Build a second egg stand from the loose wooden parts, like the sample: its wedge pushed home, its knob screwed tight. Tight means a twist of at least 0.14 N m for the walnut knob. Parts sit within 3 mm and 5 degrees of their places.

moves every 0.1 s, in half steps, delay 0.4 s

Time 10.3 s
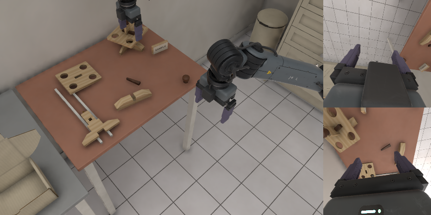C554 R472678478500600500567500426094e515580529 L543669373500600500433500574094e628643379

hold
R500496500 L500496500
R500482500e500482500 L500482500e500482500
R500466500e500464500 L500466500e500464500
R498454501e500456500 L498454501e500456500
R500448500e501456502 L500448500e497456499
R502450499e501456502 L500450500e497456499
R499456498e500458500 L500456500e500458500
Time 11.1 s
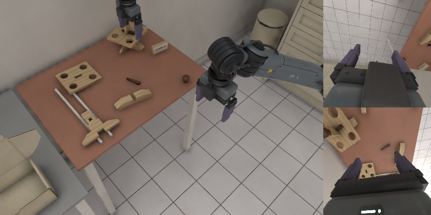C554 R472674478500600500567500426094e515576530 L543664373500600500433500574094e628639379

R500460500e500460500 L500460500e500460500
R500464500e500460500 L500462500e500460500
R500468500e499460498 L500466500e503460501
R500476500e499468496 L500478500e505466503
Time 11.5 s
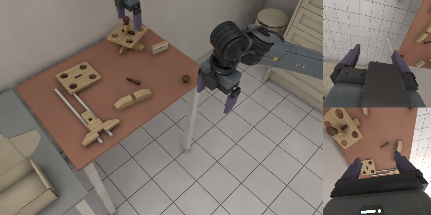C554 R472663478500600500567500426094e515567530 L543654373500600500433500574094e627630379

L500492500
hold
hold
hold
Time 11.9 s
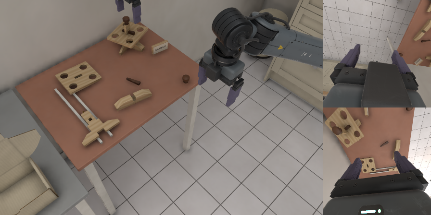C554 R472656477500600500567500426094e515558530 L543646373500600500433500574094e627621379

hold
B501499502
B507495509
B518489521
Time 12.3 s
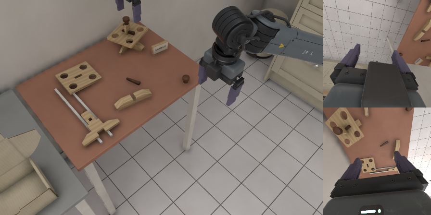C554 R472656478500600500567500426094e515558530 L543646373500600500433500574094e628621379

B529482534
B539476545
B546472553
B550469559
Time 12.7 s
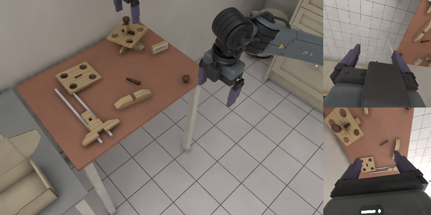C554 R468656472500600500569500428094e508558525 L542647370500600500431500572094e626621379

B552468562
B552469561
B549471557
B543475550
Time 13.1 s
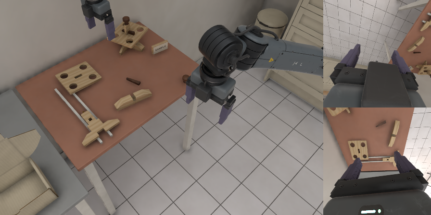C554 R443656441500600500580500440094e475558500 L532646351500600500420500560094e614621373

B535479541
B526484530
B515491518
hold
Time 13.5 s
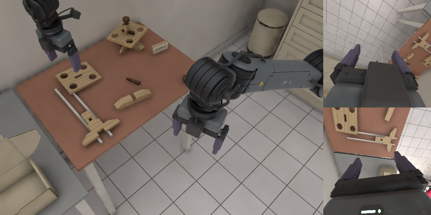C554 R422656401500600500589500455094e443558465 L525646329500600500411500545094e602621365

hold
hold
hold
hold
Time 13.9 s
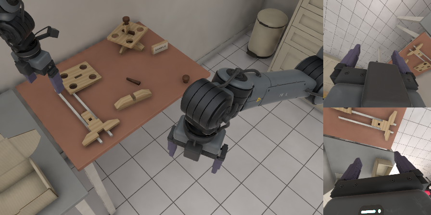C554 R416656386500600500592500460094e434558451 L524646320500600500408500540094e599621361

hold
R502508508497492497466
R503518516492480494500
R505542524487470491500
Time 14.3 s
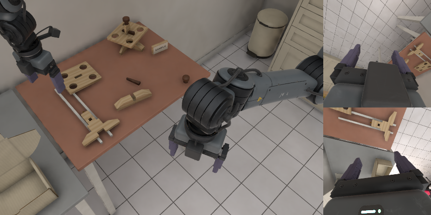C554 R417656387500600500592500460094e434558452 L525646321500600500408500540094e599621361

R508564531482462489500
R509580535477456488500
R507586537476454489500
R507588537474454491500
